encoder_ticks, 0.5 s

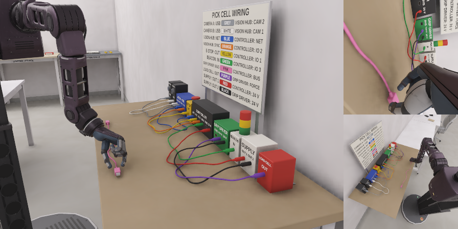R joints -5 91 -83 99 -24 -57 124, 126 -587 23, -24 -53 -81, 91 -41 0, 14, tips 12 20 105, 13 58 105, 5 36 62, -8 34 56, -18 33 50. Torso joints 802. Base. Camera -230 -1290 417, 61 74 -30, 77 -64 -2
1988,3082,1098,3180,1776,1400,3456,14,12,20,105,13,58,105,5,36,62,-8,34,56,-18,33,50,802,0,0,2048

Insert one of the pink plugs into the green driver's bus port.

1983,3053,1096,3124,1761,1421,3477,14,12,20,105,13,58,105,5,36,62,-8,34,56,-18,33,50,802,0,0,2048
